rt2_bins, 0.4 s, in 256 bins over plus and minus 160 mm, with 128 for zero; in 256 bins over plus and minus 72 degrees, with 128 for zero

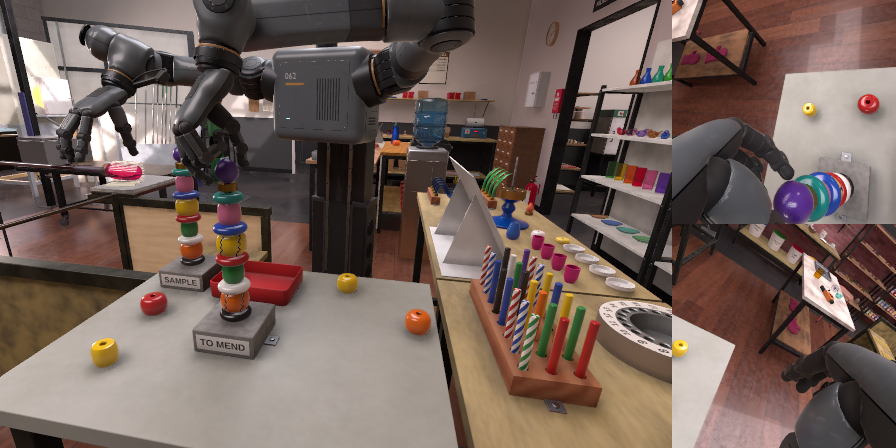R 552 -250 308, 0 0 -100, 100 0 0, 96, tips 17 -13 122, 29 106 123, 6 107 125, -18 107 121. L 590 102 314, -33 25 -91, -81 42 41, 28, tips 17 -16 123, 26 -76 125, 6 -44 74, -13 -40 66. Camera 1005 491 401, -86 -40 -31, -43 90 3

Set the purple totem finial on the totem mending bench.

0 128 128 128 128 128 128 0 128 128 128 128 128 128 128 128 128 128 128 128 127 125 128 128 128 43 182 128 128 128 128 128 128 128 128 128 128 128 128
